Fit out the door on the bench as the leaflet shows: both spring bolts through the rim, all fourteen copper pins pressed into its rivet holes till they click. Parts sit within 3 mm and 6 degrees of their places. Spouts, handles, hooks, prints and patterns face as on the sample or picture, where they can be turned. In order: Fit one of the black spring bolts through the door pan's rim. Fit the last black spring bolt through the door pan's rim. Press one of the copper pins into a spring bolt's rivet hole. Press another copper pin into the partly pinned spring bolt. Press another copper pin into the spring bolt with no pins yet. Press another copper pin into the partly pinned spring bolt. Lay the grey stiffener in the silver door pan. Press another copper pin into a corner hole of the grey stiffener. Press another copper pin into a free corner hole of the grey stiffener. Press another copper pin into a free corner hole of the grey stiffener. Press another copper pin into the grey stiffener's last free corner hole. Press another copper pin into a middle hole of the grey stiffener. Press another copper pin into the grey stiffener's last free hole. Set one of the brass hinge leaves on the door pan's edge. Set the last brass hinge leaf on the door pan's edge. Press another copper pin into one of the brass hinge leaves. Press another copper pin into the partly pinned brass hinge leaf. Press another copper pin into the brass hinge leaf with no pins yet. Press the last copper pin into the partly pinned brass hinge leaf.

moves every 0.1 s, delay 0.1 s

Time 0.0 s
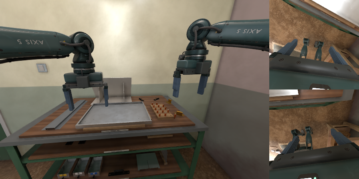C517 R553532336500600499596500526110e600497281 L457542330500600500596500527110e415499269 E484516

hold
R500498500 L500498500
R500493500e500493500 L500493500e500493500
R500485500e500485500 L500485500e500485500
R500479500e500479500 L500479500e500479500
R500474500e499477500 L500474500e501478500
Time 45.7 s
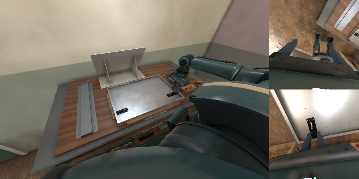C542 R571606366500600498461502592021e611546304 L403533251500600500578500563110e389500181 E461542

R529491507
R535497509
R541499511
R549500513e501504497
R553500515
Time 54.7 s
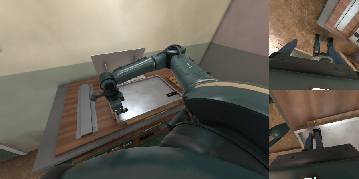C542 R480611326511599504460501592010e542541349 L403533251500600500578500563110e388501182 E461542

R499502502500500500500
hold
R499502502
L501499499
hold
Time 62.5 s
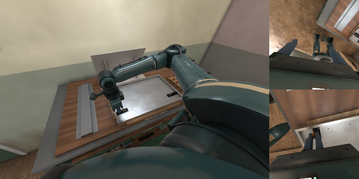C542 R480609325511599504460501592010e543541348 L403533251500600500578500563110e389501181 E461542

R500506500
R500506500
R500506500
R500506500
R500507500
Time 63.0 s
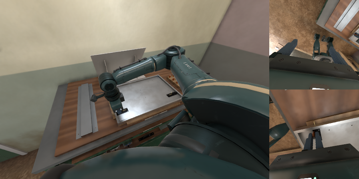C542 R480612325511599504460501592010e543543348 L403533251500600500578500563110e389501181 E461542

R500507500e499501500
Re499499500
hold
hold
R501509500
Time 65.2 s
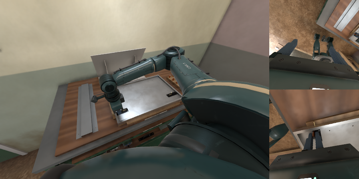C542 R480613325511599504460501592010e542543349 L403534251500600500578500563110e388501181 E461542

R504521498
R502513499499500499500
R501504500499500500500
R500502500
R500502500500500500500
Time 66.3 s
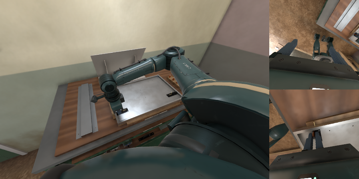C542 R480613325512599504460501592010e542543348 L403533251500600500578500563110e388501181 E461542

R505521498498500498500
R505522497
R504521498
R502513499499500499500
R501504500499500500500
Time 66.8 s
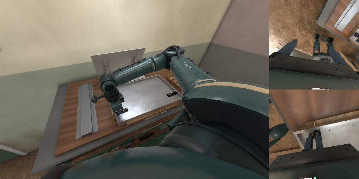C542 R480613325512599504460501592010e542542349 L403533251500600500578500563110e388501181 E461542

R500502500
R500502500500500500500
hold
hold
hold
R500499500
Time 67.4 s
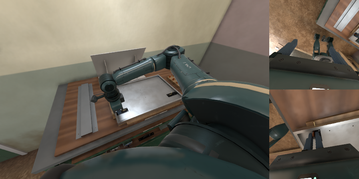C542 R480613325512599504460501592010e542542348 L403533251500600500578500563110e389501181 E461542

R500495500
R500489500
R500485500
R500488500
hold
R500495500
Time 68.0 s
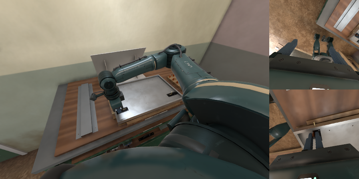C542 R480609324512599504460501592010e543541348 L403533251500600500578500563110e389501181 E461542

R500495500
hold
hold
hold
R499500500
R499502501
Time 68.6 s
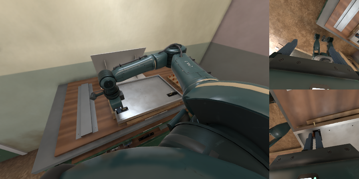C542 R480609325512599504460501592010e543541348 L403533251500600500578500563110e389501181 E461542

R499503501
R500503501
R500504501
R499504501
R499503501
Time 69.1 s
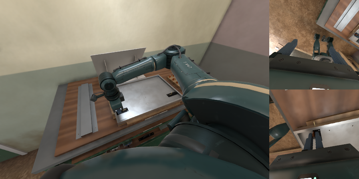C542 R480612325512599503460502592010e543542348 L403533251500600500578500563110e389501181 E461542

R499503501
R500502501501500501500
R500497500500500500500
R500497501500500500500
hold
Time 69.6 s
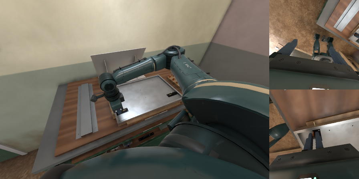C542 R480612325512599503460502592010e543542348 L403533251500600500578500563110e389501181 E461542

hold
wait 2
R500501501
R501506500
R502510500
R503514500499500499500
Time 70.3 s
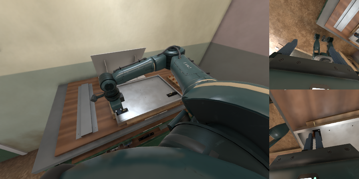C542 R480612325511599504460501592010e543543348 L403533251500600500578500563110e389501181 E461542

R503515499
R504518499499500498500
R504519499
R504518499
R502509500499500499500
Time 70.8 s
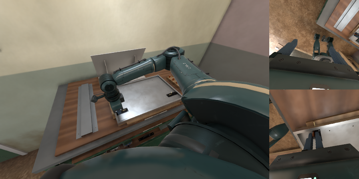C542 R480613325512599504460501592010e542543349 L403533251500600500578500563110e388501181 E461542

R500501502500500500500
R499499502
hold
L500499500
hold
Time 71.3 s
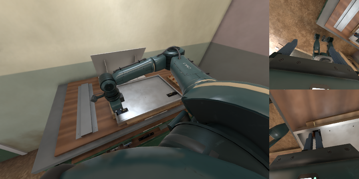C542 R480612325512599503460502592010e543543348 L403533251500600500578500563110e389501181 E461542

hold
R501504501
R502509500501500500500
R503514499500500499500
R504518499
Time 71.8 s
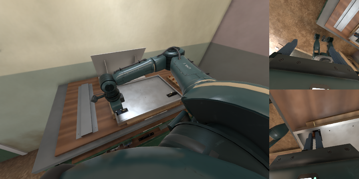C542 R480613325512599504460501592010e542544349 L403533251500600500578500563110e388501181 E461542

R504519499
R503518499
R502509500
R500501501500500500500
R499499502500500501500
hold
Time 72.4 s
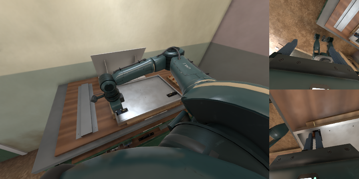C542 R480612325512599503460502592010e543543348 L403533251500600500578500563110e389501181 E461542

hold
hold
hold
R500504501501500500500
R502509500e499501500
R503514499500501499500e499503500
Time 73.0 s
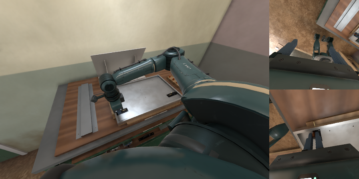C542 R480612325511599504460501592010e542543348 L403533251500600500578500563110e389500181 E461542

R504518499e500507500
R504519499e498509499
R503518499e501510500
R502509500e500504500
R500501501499500500500e501501500
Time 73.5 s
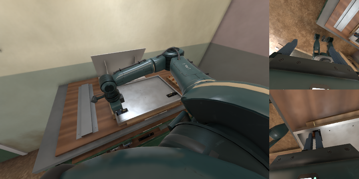C542 R480613325512599504461501592010e542543348 L403533251500600500578500563110e388501181 E461542

R499499502500500501500e501497500
hold
hold
hold
hold
R500497500500500500500
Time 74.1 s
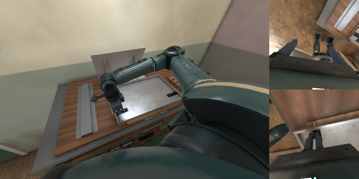C542 R480613325512599503461502592010e543543348 L403533251500600500578500563110e389500181 E461542

hold
hold
hold
R500500500500500500511
hold
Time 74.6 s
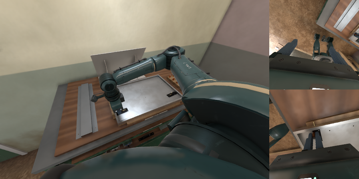C542 R480612325512599502461502592012e543543348 L403533251500600500578500563110e389501181 E461542

R500501500
hold
hold
hold
R500500500
R500499501501500500500
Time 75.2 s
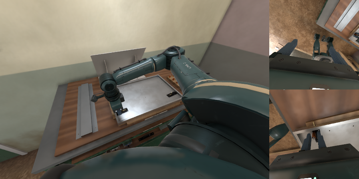C542 R480613325512599502461502592021e543543348 L403533251500600500578500563110e389501181 E461542

R500493501
R501483500
R505477502
R514480506
R523487510500500501500
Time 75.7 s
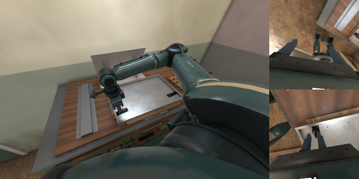C542 R483605326512599503461501592021e547539348 L403533251500600500578500563110e389501181 E461542

R529494513
R534499515
R542500518500500501500
R549500521
R552501523500500501500
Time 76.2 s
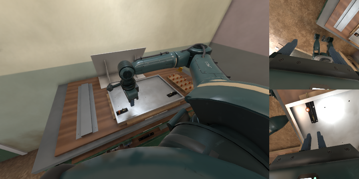C542 R503603335509600503461501592021e572540342 L403533251500600500578500563110e389501181 E461542

R552501523
R551500522499500501500
R552500522
R552500523500500501500
R552500523500500501500
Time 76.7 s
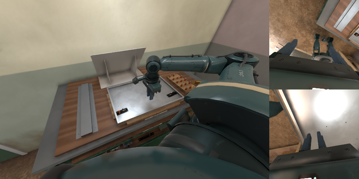C542 R530603346506600501460501592021e598542323 L403533251500600500578500563110e389501181 E461542

R552500522e529505463
R552500522500500501500e523507466
R551500522e518507470
R551500522500500501500
R552500522499500501500
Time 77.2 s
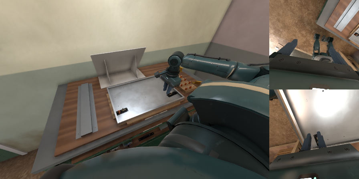C542 R557603358503600500461501592021e610545306 L403533251500600500578500563110e389501181 E461542

R552500522
R551500522500500500500
R549500521500500501500e503502493
R543500518e501504497
R537501516500500500500
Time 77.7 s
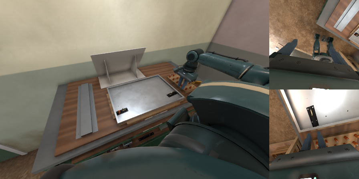C542 R584603369500600499461501592021e613546300 L403533251500600500578500563110e389500181 E461542

R530502514500500500500
R524507511
R516515507
R509521504500500500500
R503521502
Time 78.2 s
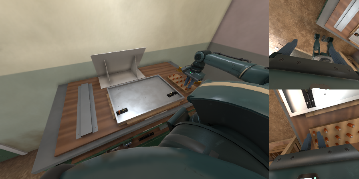C542 R595609374499600499461501592021e612545302 L403533251500600500578500563110e389501181 E461542

R500517501
R500509500
hold
hold
hold
hold
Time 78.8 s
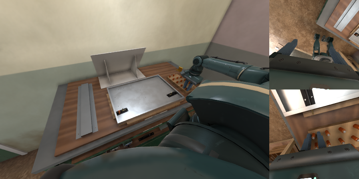C542 R595613374499600499461501592021e612545302 L403533251500600500578500563110e389501181 E461542

R500500500500500500479
hold
hold
hold
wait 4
R500497500
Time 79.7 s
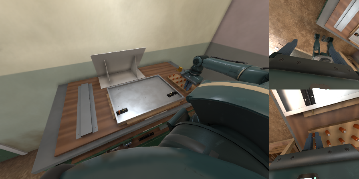C542 R595613374499600498461501592010e612545302 L403533251500600500578500563110e389501181 E461542

R500489500
R499479500
R497470499e501502498
R492469497e501504497
R481477492
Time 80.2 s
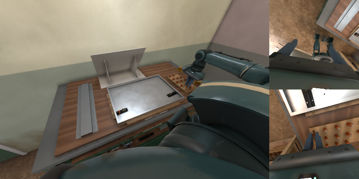C542 R593601373499600499461500592010e613546301 L403533251500600500578500563110e389501181 E461542

R469487488
R459495484
R452499482
R449500481
R447500480e494500512
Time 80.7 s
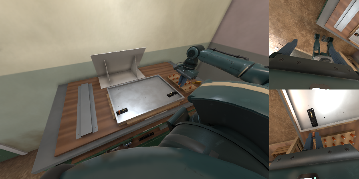C542 R572598365500600499461501592010e612545302 L403533251500600500578500563110e389501181 E461542

R447500480e492501516
R447500480
R447501480
R447501480
R447500480
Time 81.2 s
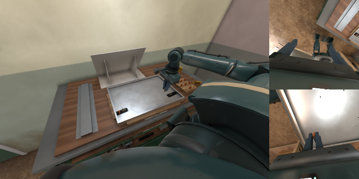C542 R544599354501600499461501592010e606543313 L403533251500600500578500563110e389501181 E461542

R447500480
R447500480
R447500480499500500500
R448500479
R448500479e456492533 Le500500501
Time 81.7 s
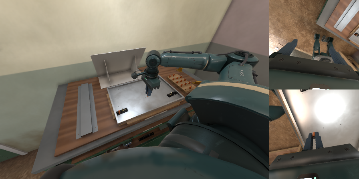C542 R516599344502600499461502592010e589541332 L403533251500600500578500563110e389501181 E461542

R449500480
R453499482
R461501485500499500500
R469504488
R477511491
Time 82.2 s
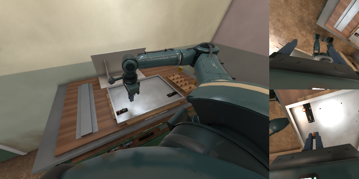C542 R493599335502600499460502592010e566538344 L403533251500600500578500563110e389501181 E461542

R484518494
R492522498
R498520500e498505501
R501511500e500501500
hold
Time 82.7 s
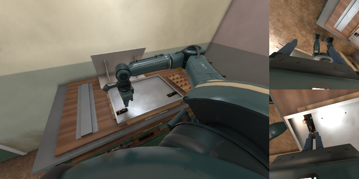C542 R489609333502600499460502592010e561541345 L403533251500600500578500563110e389501181 E461542

hold
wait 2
R499500500
R498502501
R498504501
R499505501
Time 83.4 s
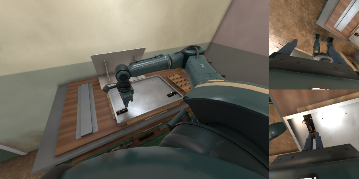C542 R489609334502600499460502592010e561542346 L403533251500600500578500563110e389501181 E461542

R499504501
R499503501
R500502500
R501502500
R501502499
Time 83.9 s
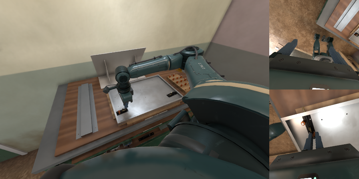C542 R488611334502600499460501592010e560542346 L403533251500600500578500563110e389501181 E461542

hold
R500502499
R501503499
R500504500
R500506500
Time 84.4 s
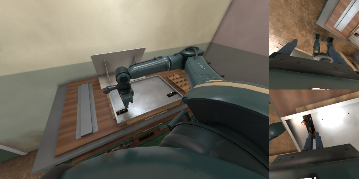C542 R489612334502600499460502592010e560543346 L403533251500600500578500563110e389501181 E461542

R500506500
hold
hold
R501507499499500500500
R502510499499500499500
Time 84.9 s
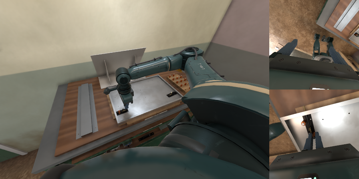C542 R489613334502600499460502592010e560543346 L403533251500600500578500563110e389501181 E461542

R502509499
hold
R501505499
R500502500499500500500
R500501500
hold
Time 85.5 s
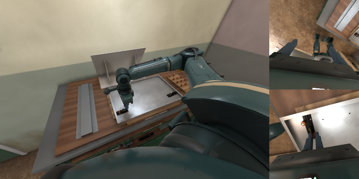C542 R489613334502600499460502592010e560543346 L403533251500600500578500563110e389501181 E461542

hold
hold
hold
R500501500500500500511
hold
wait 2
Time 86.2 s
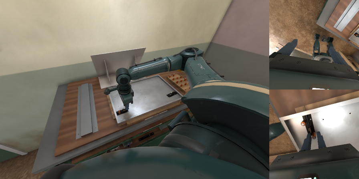C542 R489613333502600499460502592021e560543346 L403533251500600500578500563110e389501181 E461542

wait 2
R499499500
R500497500
R500490500
R501481500
R507477502
R516481506
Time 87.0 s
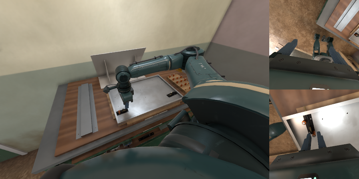C542 R490606334502600499460502592021e563541345 L403533251500600500578500563110e389501181 E461542

R524489509
R529495512
R536499514
R544500517
R550500519
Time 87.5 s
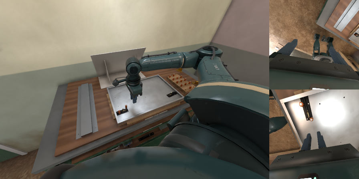C542 R505603339502600498460502592021e581541337 L403533251500600500578500563110e389501181 E461542

R552500520
R553501521
R553500521
R552500520
R552500520e526505467
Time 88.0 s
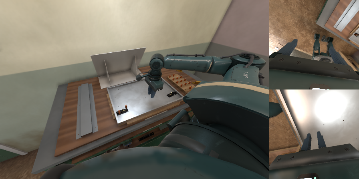C542 R532603350501600498460502592021e602542319 L403533251500600500578500563110e389501181 E461542

R552500520e521506469
R552500520e518506471
R552500520
R552500520
R553500520
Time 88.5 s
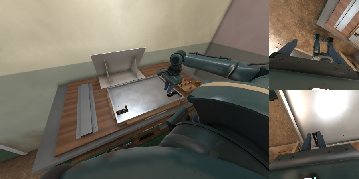C542 R563603361500600497460503592021e611544305 L403533251500600500578500563110e389501181 E461542

R552500520
R552500520e504502491
R552500520e502504495
R548500519
R542500516
